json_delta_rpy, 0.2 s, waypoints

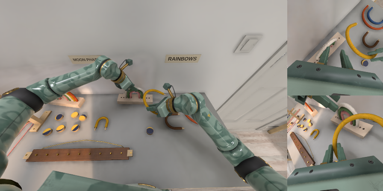R 454 22 137, 26 71 -65, 85 -49 -20, 14. L 557 129 172, 39 -40 -83, -77 -64 -6, 34. Base. Camera 160 12 552, 67 10 -74, 15 -99 0

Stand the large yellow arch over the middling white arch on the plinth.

{"right": {"position": {"x": 9.0, "y": 15.2, "z": 11.9}, "rotation": {"roll": 3.5, "pitch": 0.1, "yaw": -2.0}, "grip": 0.00}, "left": {"position": {"x": -4.2, "y": -6.4, "z": 2.4}, "rotation": {"roll": -4.5, "pitch": 5.1, "yaw": 5.8}}, "base": {"forward": -0.1, "left": 0.0, "turn_left": 0.0}}
